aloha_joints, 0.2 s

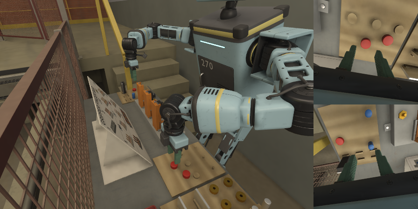R joints 115 65 -103 111 92 -84 44, 433 -347 139, 0 1 -100, -2 100 1, 42. L joints 102 50 -100 101 85 -79 51, 474 270 63, -1 1 -100, 1 100 1, 42. Torso joints 483. Base. Camera 683 643 546, -32 -79 -52, -92 40 -4
[1.784, 0.871, -1.746, 1.769, 1.492, -1.372, 0.897, 0.38, 2.006, 1.142, -1.798, 1.935, 1.610, -1.469, 0.766, 0.38, 0.483, 0.000, 0.000, 0.000]

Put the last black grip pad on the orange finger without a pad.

[1.785, 0.872, -1.745, 1.770, 1.492, -1.373, 0.897, 0.38, 1.983, 1.174, -1.810, 1.798, 1.599, -1.447, 0.596, 0.38, 0.483, 0.000, 0.000, 0.000]
